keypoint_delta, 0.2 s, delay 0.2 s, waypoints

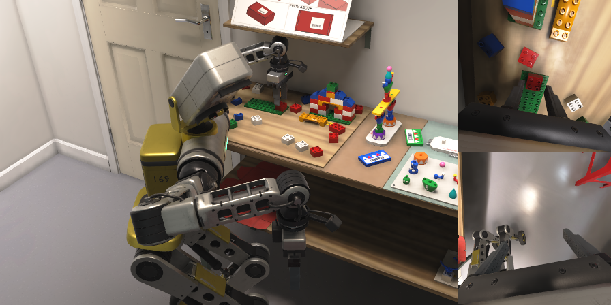R 74 915 922, 0 100 0, -6 0 -100, 110. L 112 1016 1871, 0 100 0, -54 0 -84, 41. Base. Camera 1074, -4 55 83, 100 8 0

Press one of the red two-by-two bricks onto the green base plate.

R500500500 L500499500523500532480500465 B500500500
